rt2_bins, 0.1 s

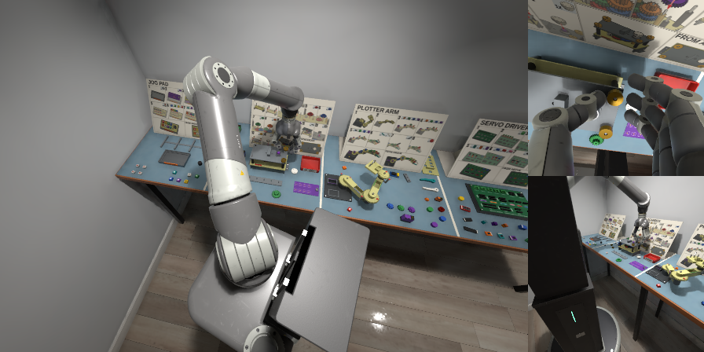R 173 -580 116, -3 -1 -100, -91 -42 3, 30, tips 0 -27 175, 30 25 178, 0 26 179, -30 25 178. Base. Head -64 56. Camera -29 92 874, 25 -50 -83, -90 -44 0

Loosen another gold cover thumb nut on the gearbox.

0 129 128 127 128 128 84 206 128 128 128 128 128 128 128 128 128 128 128 128 128 128 128 128 128
